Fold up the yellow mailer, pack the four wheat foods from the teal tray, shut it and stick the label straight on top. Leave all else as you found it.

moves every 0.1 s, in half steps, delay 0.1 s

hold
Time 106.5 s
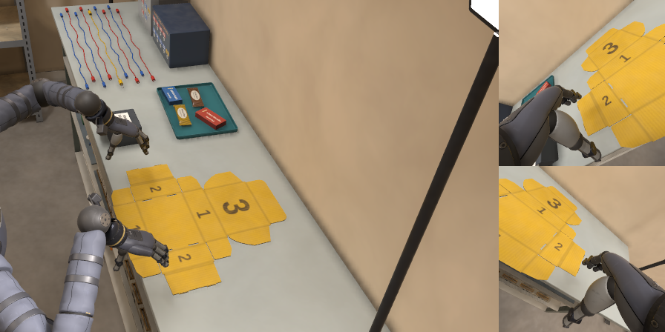C540 R456785482500600500592500538096t515488623i521606624m504606625r487607622l472604602e426771399 L431783588500600500408500461096t515512623i521394624m504394625r487393622l472396602e356764634

B503500500
B509500500
B512500500
hold
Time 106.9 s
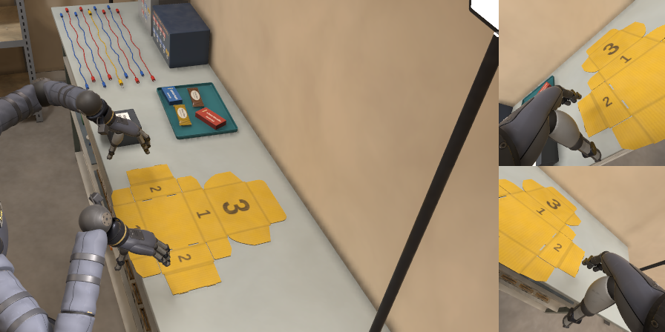C540 R458785483500600500592500538096t515488623i521606624m504606625r487607622l472604602e429771400 L433783590500600500408500462096t515512623i521394624m504394625r487393622l472396602e358764635

hold
hold
hold
hold
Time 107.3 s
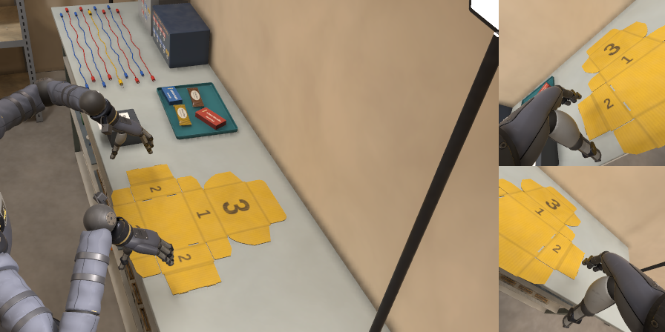C540 R458785483500600500592500538096t515488623i521606624m504606625r487607622l472604602e429771401 L433783590500600500408500462096t515512623i521394624m504394625r487393622l472396602e359764635

hold
hold
hold
hold
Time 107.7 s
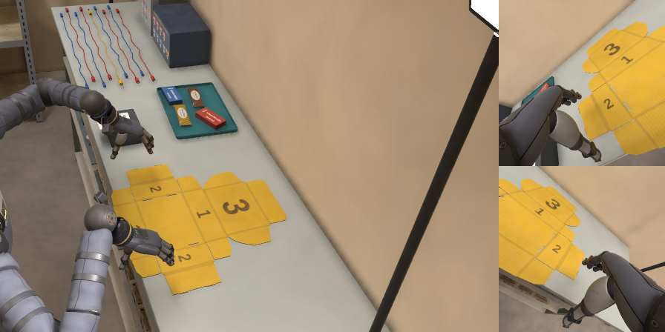C540 R459785483500600500592500538096t515488623i521606624m504606625r487607622l472604602e429771401 L434783590500600500408500462096t515512623i521394624m504394625r487393622l472396602e359764635

hold
hold
Li499500500m500507500r500502500
Li497500500m500533494r500520501l501508504
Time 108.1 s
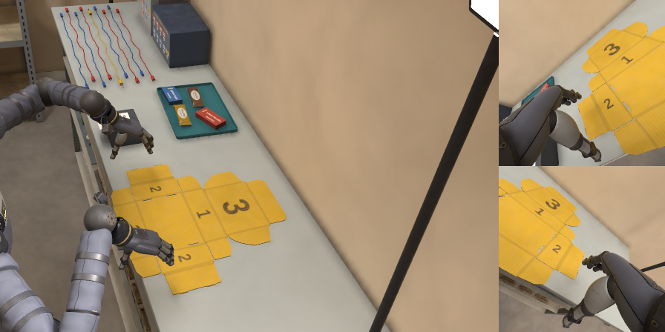C540 R459785483500600500592500538096t515488623i521606624m504606625r487607622l472604602e429771401 L434783590500600500408500462096t515512623i521394624m504394625r487393622l472396602e359764635

Li495500500m501555473r501552487l503537506
Li495500500m502550457r502562457l507561486
Lm502527461r502541447l506553460
Ll505526456
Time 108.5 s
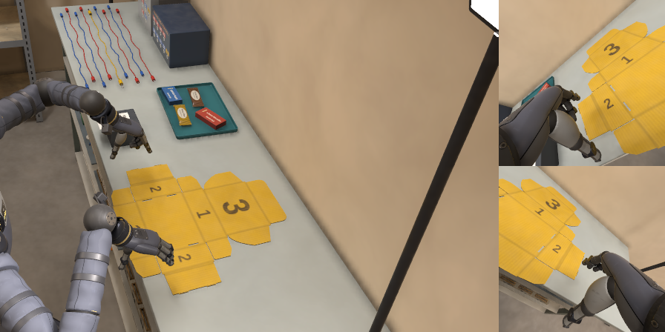C540 R459785483500600500592500538096t515488623i521606624m504606625r487607622l472604602e429771401 L434783590500600500408500462072t515512623i515395624m506455585r489459583l478457589e359764635

Lm500503492r501501488
Lm500501495r500500498
Lm500500496r500500498
Lr500499497l500500498
